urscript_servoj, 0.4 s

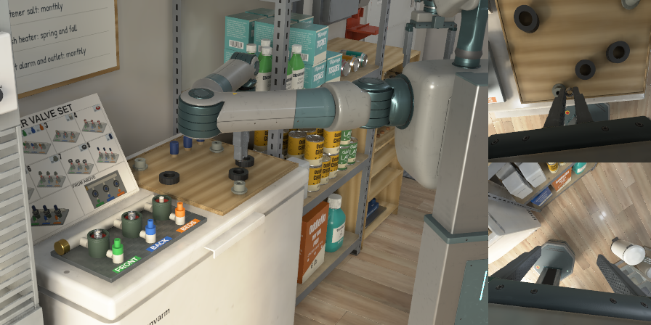R joints 112 35 -81 110 -65 103 -100, 503 -140 1162, 0 0 -100, 0 -100 0, 128. L joints 89 99 -83 135 94 -94 82, 329 500 959, 0 0 -100, 73 -69 0, 18. Torso joints 672. Base. Camera -1382 915 1691, 89 -22 -40, -23 -97 4
servoj([1.9590, 0.6028, -1.4199, 1.9144, -1.1344, 1.7976, -1.7536]) # right
rq_move(0) # right
servoj([1.5561, 1.7342, -1.4482, 2.3510, 1.6467, -1.6395, 1.4353]) # left
rq_move(220) # left
set_torso([0.672])
set_base([0.000, 0.000, 0.0000])

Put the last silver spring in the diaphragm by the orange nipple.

servoj([1.9572, 0.6023, -1.4189, 1.9138, -1.1361, 1.7989, -1.7538]) # right
servoj([1.5943, 1.9747, -1.4861, 2.2310, 1.6301, -1.6561, 1.0958]) # left
rq_move(226) # left
set_base([0.000, 0.000, -0.0002])
